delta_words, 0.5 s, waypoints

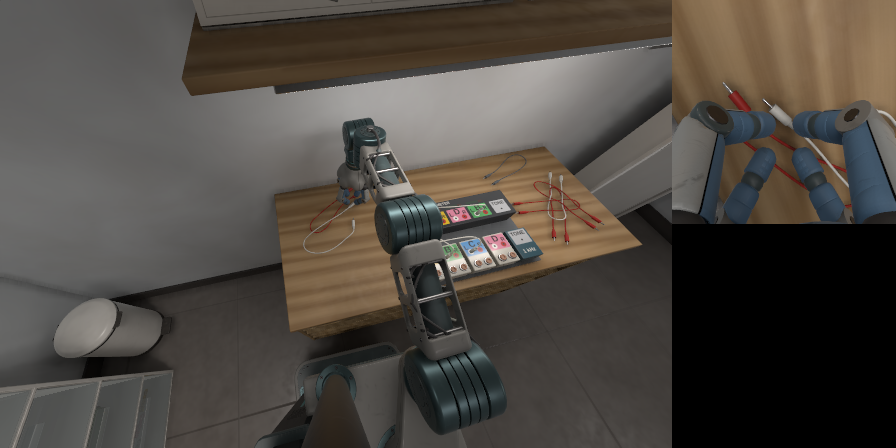R 57 640 479, 0 100 -1, -73 -1 -69, 28, tips 0 -23 157, 24 0 157, 0 24 157, -24 0 157. Base. Head 78 60. Camera 698, 0 87 50, 100 0 0

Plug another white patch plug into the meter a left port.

R right 1 down 10 tipaway 0 open 3t500495500i498500500m500504500r502500500 B500500500
